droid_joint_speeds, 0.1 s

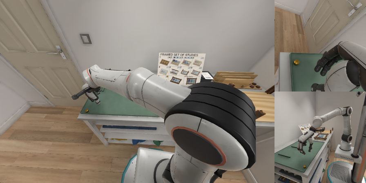R joints -56 8 103 -11 39 -10, 385 519 104, 1 -3 -100, 55 84 -2, 32, tips 21 40 177, 34 93 178, 9 93 178, -14 57 94, -30 55 85. Torso joints 340. Base. Camera 21 170 609, 70 10 -71, 15 -99 0

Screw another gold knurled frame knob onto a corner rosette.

[-0.14, 0.54, -0.68, 0.79, 0.33, -1.54, 0.76, 0.000, 0.000, 0.000, 0.000, 0.000, 0.000, 0.000, 0.000, 0.000, 0.000, 0.000, 0.000, 0.000, 0.000, 0.000, 0.000, 0.000, 0.000, 0.00]
